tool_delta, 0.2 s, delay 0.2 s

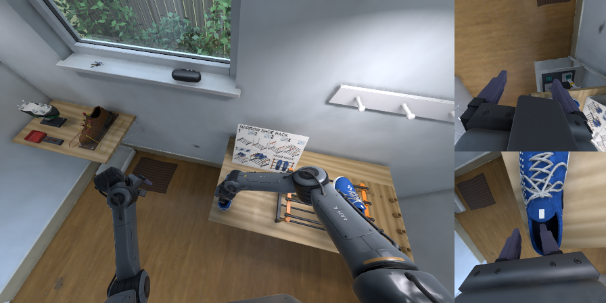R -35 905 168, -20 98 6, 94 21 -28, 40. L -407 722 151, 0 100 0, 52 0 85, 94. Base. Camera 1791, 0 89 45, 100 0 0

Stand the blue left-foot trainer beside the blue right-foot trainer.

R501500549500501501500 L500500500 B500500500
